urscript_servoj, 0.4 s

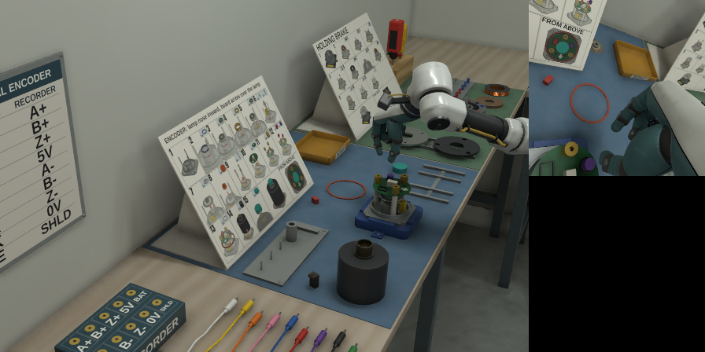R joints 28 7 86 -30 -102 67, 492 -382 149, 0 0 -100, 18 -98 0, 14, tips 15 27 124, 15 67 126, 6 44 74, -10 40 66, -22 39 60. Torso joints 453. Base. Camera 1178 821 797, -28 -84 -46, -95 31 0
servoj([0.4835, 0.1262, 1.4936, -0.5302, -1.7867, 1.1745])
rq_move(219)
set_thumb([0.015, 0.027, 0.124])
set_index([0.015, 0.067, 0.126])
set_middle([0.006, 0.044, 0.074])
set_ring([-0.010, 0.040, 0.066])
set_little([-0.022, 0.039, 0.060])
set_torso([0.453])
set_base([0.000, 0.000, 0.0000])

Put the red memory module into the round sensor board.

servoj([0.4741, 0.1330, 1.5136, -0.5218, -1.7942, 1.1726])
rq_move(217)
set_ring([-0.010, 0.041, 0.066])
set_little([-0.022, 0.039, 0.059])
set_base([0.059, 0.008, -0.1037])
